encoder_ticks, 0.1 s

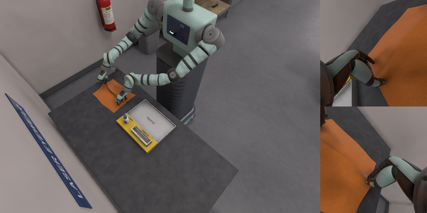R joints 27 29 -19 84 42 -75 45, 550 -260 45, 1 0 -100, 100 1 1, 0, tips 12 24 104, 15 34 102, 5 38 53. L joints 56 -1 -60 48 33 -71 88, 549 -57 14, 1 0 -100, -100 -1 -1, 35, tips 13 -7 104, 13 -72 106, 5 -36 63. Torso joints 373. Base. Camera 872 637 1083, -39 -37 -84, -71 70 2
2350,2373,1828,3001,2522,1194,2555,0,12,24,104,15,34,102,5,38,53,2688,2041,1361,2594,2419,1244,3048,35,13,-7,104,13,-72,106,5,-36,63,373,0,0,2048

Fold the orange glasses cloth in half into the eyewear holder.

2350,2373,1828,3001,2522,1194,2555,0,14,40,100,18,23,96,5,38,53,2689,2037,1359,2583,2415,1252,3047,39,13,-4,104,12,-75,106,5,-36,63,373,0,0,2048
